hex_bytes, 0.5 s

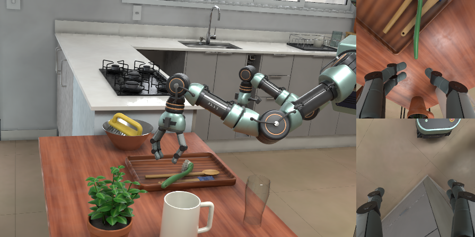R 367 668 2064, 0 100 0, -44 0 -90, 126, tips 0 -75 146, 12 74 147, -12 74 147. L 18 574 1338, -6 99 -13, 88 0 -47, 38, tips 0 28 146, 12 -27 147, -12 -27 147. Camera 721, 3 31 95, 100 -9 0

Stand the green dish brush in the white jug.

8008008008008008000008008008008008008008008008009237F08FF7F8A1867EB36800800800800800800800800800
